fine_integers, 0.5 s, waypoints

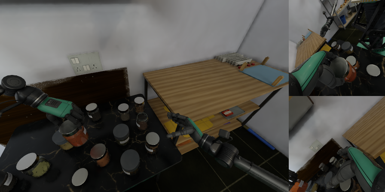R 423 -115 909, 18 97 -16, 98 -19 0, 96, tips 15 -12 123, 21 105 124, 4 106 125, -12 107 122, -28 105 102. L 400 316 933, -2 -1 -100, -1 100 -1, 64, tips 16 -10 125, 23 -91 125, 5 -88 125, -12 -81 121, -27 -85 109. Base. Head 0 36. Camera 129 0 1335, 76 0 -66, 0 -100 0
42332,-11530,90907,-14777,-12260,-12531,9600,1504,-1209,12305,2061,10522,12432,369,10600,12522,-1248,10697,12180,-2823,10469,10203,39982,31561,93336,126,-31229,112,6423,1601,-1025,12451,2265,-9104,12533,463,-8793,12546,-1236,-8092,12137,-2711,-8466,10933,0,0,0,-9,6197

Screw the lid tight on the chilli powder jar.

42387,-11546,90898,-14761,-12200,-12611,9600,1513,-1242,12288,2056,10540,12425,375,10573,12540,-1225,10687,12107,-2789,10538,10136,38951,37254,83763,2259,-31147,208,4925,1814,-5027,11448,1997,-6458,12331,587,-7380,12325,-1237,-8078,12138,-2703,-8472,10930,-31,-41,-8,-7,6191
